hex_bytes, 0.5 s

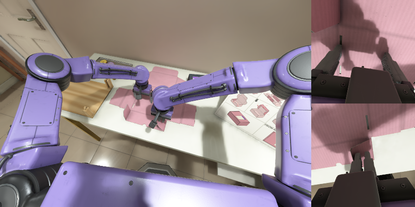R 32 556 272, 2 100 6, 96 0 -30, 9. L -74 603 440, 0 100 0, 96 0 -30, 94. Base. Head 7 56. Camera 617, 0 83 56, 100 0 0

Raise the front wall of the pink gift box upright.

7059076AB80D9D7800930800800800800800800004800800800800800
